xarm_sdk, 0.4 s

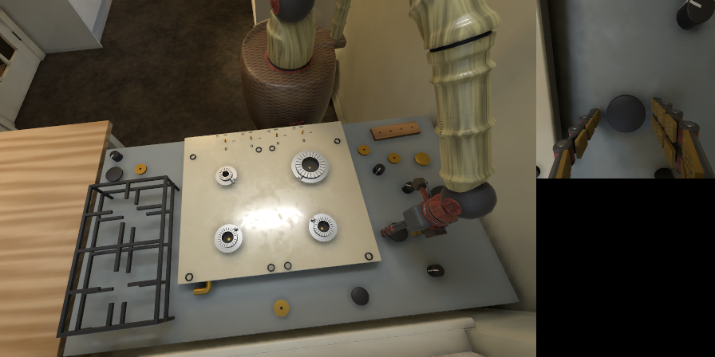R 688 193 24, 0 -1 -100, 2 100 -1, 75. Base. Camera 781 -193 747, -42 5 -91, 18 98 -4
arm.set_servo_cartesian([687.8, 193.4, 24.2, -179.7, -0.1, 178.6])
arm.set_gripper_position(481)
base.move(0.0, 0.0, 0.0)

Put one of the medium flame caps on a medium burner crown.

arm.set_servo_cartesian([687.6, 193.8, 24.5, -180.1, 0.0, 178.6])
arm.set_gripper_position(313)
base.move(0.1, 0.0, 0.0)
